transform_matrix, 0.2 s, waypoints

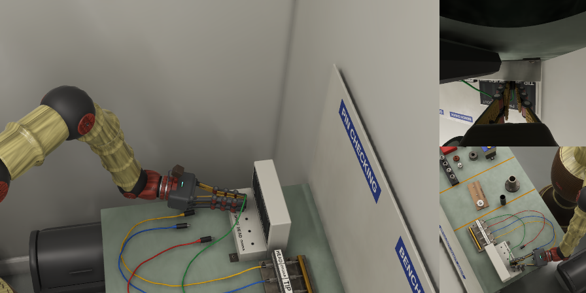R 734 229 66, 90 -42 -9, 42 91 -2, 12. Camera 355 -683 1400, 22 62 -75, 95 -31 3
matrix: -0.092 0.421 0.902 0.734 0.023 0.907 -0.421 0.229 -0.996 -0.018 -0.093 0.066; gripper: 0.012

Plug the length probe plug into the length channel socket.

matrix: -0.116 0.413 0.903 0.733 0.028 0.911 -0.413 0.229 -0.993 -0.022 -0.117 0.058; gripper: 0.000
